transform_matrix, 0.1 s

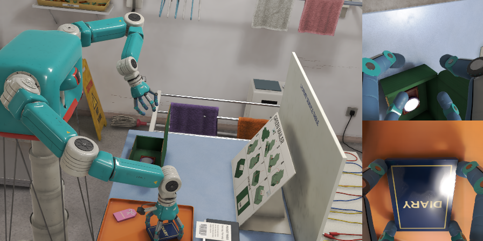R 542 -411 22, -1 -1 -100, 33 95 -2, 103, tips 0 -59 124, 56 0 124, 0 57 123, -57 0 124. L 416 185 164, 50 -4 -86, 69 63 37, 58, tips 0 36 123, 36 0 123, 0 -36 123, -36 0 123. Base. Camera 574 -1538 1087, -1 87 -49, 99 6 9
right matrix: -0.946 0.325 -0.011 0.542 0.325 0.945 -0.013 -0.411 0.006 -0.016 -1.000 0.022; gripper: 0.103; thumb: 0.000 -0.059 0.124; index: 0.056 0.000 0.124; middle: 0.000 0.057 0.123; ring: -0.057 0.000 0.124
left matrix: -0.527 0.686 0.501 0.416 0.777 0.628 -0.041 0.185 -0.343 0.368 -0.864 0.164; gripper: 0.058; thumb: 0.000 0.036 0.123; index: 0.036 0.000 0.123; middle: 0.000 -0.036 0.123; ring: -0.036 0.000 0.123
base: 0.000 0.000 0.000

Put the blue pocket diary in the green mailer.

right matrix: -0.959 0.284 -0.004 0.538 0.284 0.959 -0.009 -0.403 0.001 -0.010 -1.000 0.049; gripper: 0.088; thumb: 0.000 -0.053 0.125; index: 0.043 -0.002 0.124; middle: 0.000 0.043 0.124; ring: -0.042 -0.002 0.125
left matrix: -0.527 0.686 0.502 0.415 0.777 0.628 -0.041 0.185 -0.343 0.368 -0.864 0.164
